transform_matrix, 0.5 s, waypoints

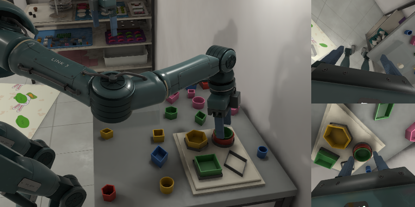R 476 -577 62, 6 -16 -98, 92 38 -1, 57. L 466 -5 188, 0 0 -100, 0 -100 0, 110. Base. Camera -98 -948 612, 53 62 -58, 76 -65 0
right matrix: -0.376 0.924 0.061 0.476 0.910 0.381 -0.164 -0.577 -0.175 -0.006 -0.985 0.062; gripper: 0.057
left matrix: 1.000 0.000 0.000 0.466 0.000 -1.000 0.000 -0.005 0.000 0.000 -1.000 0.188; gripper: 0.110
base: 0.000 0.000 0.000

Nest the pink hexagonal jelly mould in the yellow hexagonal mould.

right matrix: -0.508 0.858 0.078 0.593 0.844 0.514 -0.152 -0.504 -0.171 -0.011 -0.985 0.062
left matrix: 1.000 0.000 0.000 0.466 0.000 -1.000 0.000 -0.005 0.000 0.000 -1.000 0.187
